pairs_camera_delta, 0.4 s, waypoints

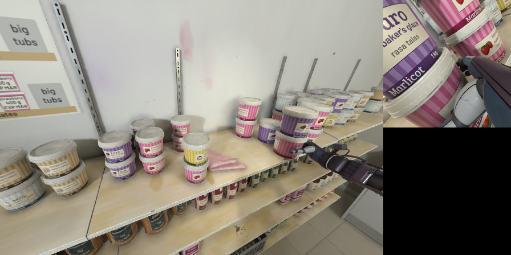R 446 76 577, -74 -12 67, 67 -32 68, 81, tips 13 -28 92, 18 107 92, 3 108 93, -11 108 90, -25 103 72. Base. Head 7 25. Camera 1688, 0 -91 -42

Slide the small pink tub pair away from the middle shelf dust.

position x=+11 y=-2 z=-74 rotation rx=+0.1 ry=+5.5 rz=-0.5 thumb thumb_x=+1 thumb_y=+0 thumb_z=+0 index index_x=+0 index_y=+0 index_z=+0 middle middle_x=+0 middle_y=+0 middle_z=+0 ring ring_x=+0 ring_y=+0 ring_z=+0 little little_x=+0 little_y=+0 little_z=+0 | base forward=+0 left=+0 turn_left=+0.0
